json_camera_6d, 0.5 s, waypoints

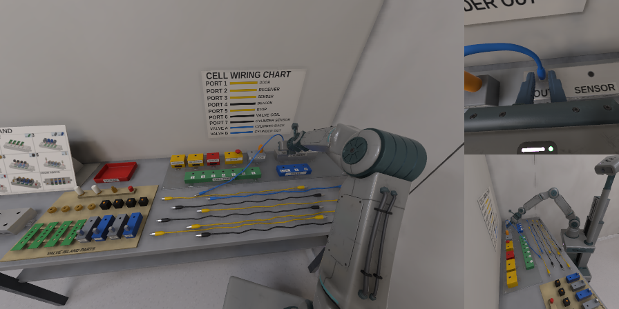R 286 -38 871, -7 8 99, 100 -5 7, 20. Base. Head 14 37. Camera 579, 0 -79 -61
{"arm": {"position": [0.286, -0.038, 0.871], "rotation": [-0.058, -0.995, 0.076, 0.996, -0.052, 0.072], "gripper": 0.020}, "base": [0.000, 0.000, 0.000], "head": [0.251, 0.652]}

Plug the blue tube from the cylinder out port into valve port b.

{"arm": {"position": [0.283, -0.043, 0.734], "rotation": [0.140, -0.943, 0.302, 0.988, 0.152, 0.017], "gripper": 0.020}, "base": [0.000, 0.000, 0.000], "head": [0.250, 0.653]}
